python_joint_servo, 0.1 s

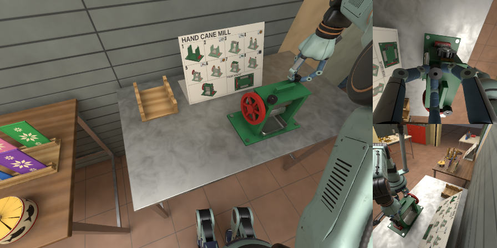R joints 25 26 61 5 83 161, 525 -224 214, -1 0 -100, -99 10 1, 24, tips 0 -19 146, 19 10 146, -17 9 146. Torso joints 115. Base. Camera 64 207 593, 57 -3 -82, -5 -100 0
arm.servo_j([0.430, 0.452, 1.061, 0.088, 1.443, 2.809])
arm.gripper.move(0.024)
arm.move_thumb(0.000, -0.019, 0.146)
arm.move_index(0.019, 0.010, 0.146)
arm.move_middle(-0.017, 0.009, 0.146)
torso.move(0.115)
base.move(0.000, 0.000, 0.000)

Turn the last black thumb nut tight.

arm.servo_j([0.434, 0.444, 1.065, 0.090, 1.439, 2.429])
arm.gripper.move(0.028)
arm.move_thumb(0.000, -0.021, 0.146)
arm.move_index(0.022, 0.012, 0.146)
arm.move_middle(-0.019, 0.010, 0.146)
